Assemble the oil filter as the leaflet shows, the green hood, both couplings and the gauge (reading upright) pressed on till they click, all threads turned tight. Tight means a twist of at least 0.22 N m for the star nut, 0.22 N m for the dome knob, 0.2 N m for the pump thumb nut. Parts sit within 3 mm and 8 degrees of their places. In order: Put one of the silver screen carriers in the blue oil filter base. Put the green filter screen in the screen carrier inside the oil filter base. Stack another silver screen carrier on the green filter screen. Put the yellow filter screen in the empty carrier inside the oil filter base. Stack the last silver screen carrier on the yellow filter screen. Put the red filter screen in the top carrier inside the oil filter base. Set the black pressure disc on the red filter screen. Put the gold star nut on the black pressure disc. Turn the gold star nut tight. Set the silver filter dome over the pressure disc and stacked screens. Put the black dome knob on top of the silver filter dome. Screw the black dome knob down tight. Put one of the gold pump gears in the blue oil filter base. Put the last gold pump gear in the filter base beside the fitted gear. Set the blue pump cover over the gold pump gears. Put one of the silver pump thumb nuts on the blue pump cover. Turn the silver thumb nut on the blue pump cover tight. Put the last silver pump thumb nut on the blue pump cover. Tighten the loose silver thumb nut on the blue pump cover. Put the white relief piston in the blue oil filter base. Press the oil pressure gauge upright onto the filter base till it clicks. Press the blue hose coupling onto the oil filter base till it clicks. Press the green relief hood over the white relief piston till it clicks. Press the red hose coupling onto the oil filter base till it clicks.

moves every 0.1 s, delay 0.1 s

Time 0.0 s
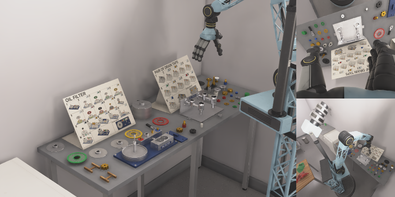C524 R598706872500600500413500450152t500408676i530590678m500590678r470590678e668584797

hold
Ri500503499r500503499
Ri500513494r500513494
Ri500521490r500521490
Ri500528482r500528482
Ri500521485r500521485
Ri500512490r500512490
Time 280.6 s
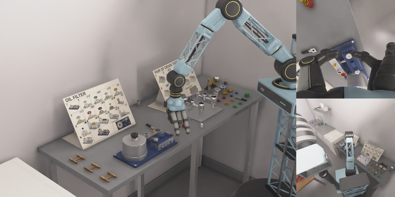C524 R542777775500600500530500405032t500471658i530621660m500526660r470621660e608618798

R551494547501534499500e529472504
R552499547501535499500r500501499e524478506
R551506548500535499500e518485509
R549512547500534499500e511491510
R546517542501530499500e504497512
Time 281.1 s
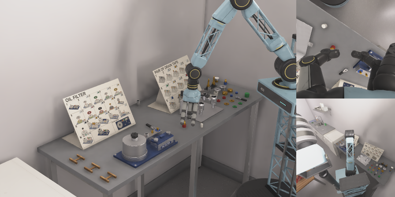C524 R568776799500600500470500405031t500472658i530625657m500526660r470624657e621605802

R541519537501524499500e498501514
R532519529500517499500e494505513
R521518520500510500500e491507511
R511517510501505500500e489510506
R505516504e488511502
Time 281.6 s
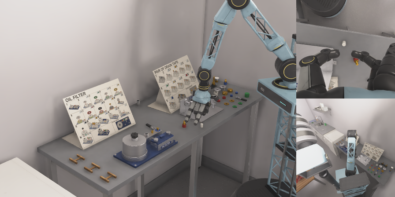C524 R585785814500600500440500420031t500472658i530625657m500526660r470624657e621606809

R500510500e492507500
R499503499500499500500e497503499
Re499500499
hold
hold
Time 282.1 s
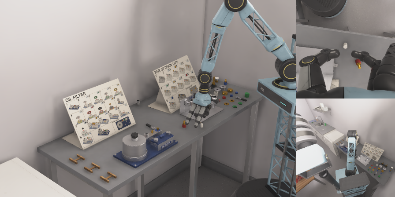C524 R585789815500600500440500420031t500472658i530625657m500526660r470624657e617609810

hold
hold
R500510500
R500520500t500504499i500499501m500494498r500498502
R500525500t500501500i500500499m500499500r500501500
R500522500t500503499i500499500m500496499r500500501
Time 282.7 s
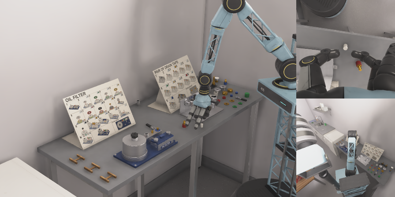C524 R585793815500600500440500420030t500472658i530624657m500525660r470624657e614612810

R501517500t500508497i500497502m500489496r500495505
R500513500t500499500i500503497m500499500r500499500
R500507500t500504499i500503497m500494498r500498501
Rt500497502i500509492m500506503r500505496
Rm500505502r500503497
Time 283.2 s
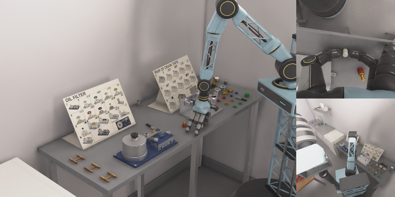C524 R585801815500600500440501420020t500476657i530619662m500519658r470619662e607618811

Rr500503497
Ri500504496r500505496
Ri500502498r500505496
Rt500503500i500501499m500499501r500507494
Rt500506500m500496500
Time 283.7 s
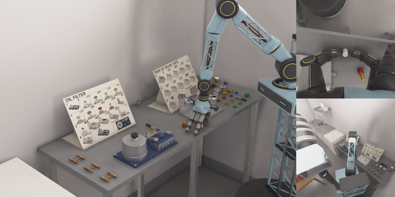C524 R585801815500600500440500420026t500474658i530623659m500523660r470620661e608618811

Rm500495500
Rm500495500
Rt500503500m500495500
Rt500503500m500495500
Rt500503500m500495500
